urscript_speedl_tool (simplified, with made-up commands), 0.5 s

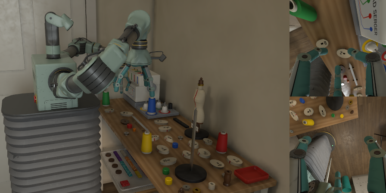R -16 299 1077, 0 100 0, -37 0 -93, 142, tips 0 -82 147, 71 41 147, -71 41 147. L -140 544 1910, 0 100 0, 84 0 54, 60, tips 0 38 147, 33 -19 146, -33 -19 146. Base. Camera 696, 1 29 96, 100 -3 0

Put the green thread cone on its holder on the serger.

right: speedl(in_tool([0.000, -0.001, 0.000, 0.00, 0.00, 0.00]), a=5)
right: rq_move(0)
right: set_thumb([0.000, 0.000, 0.000])
right: set_index([0.000, 0.000, 0.000])
right: set_middle([0.000, 0.000, 0.000])
left: speedl(in_tool([0.215, -0.067, 0.012, 0.00, -0.01, 0.78]), a=5)
left: rq_move(148)
left: set_thumb([0.000, 0.000, 0.000])
left: set_index([0.000, 0.000, 0.000])
left: set_middle([0.000, 0.000, 0.000])
set_base([0.000, 0.000, 0.000])
